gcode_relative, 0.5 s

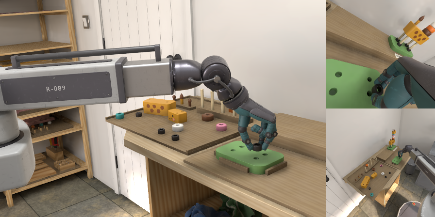R 672 -263 73, 0 0 -100, 97 -26 0, 17, tips 16 30 122, 24 61 123, 6 62 123, -8 29 64, -17 31 56. Base. Camera 102 -1016 447, 37 89 -27, 91 -40 -6

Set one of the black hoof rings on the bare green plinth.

G91 G1 X0.7 Y1.3 Z-0.3 A0.0 B0.0 C0.0 S2.0
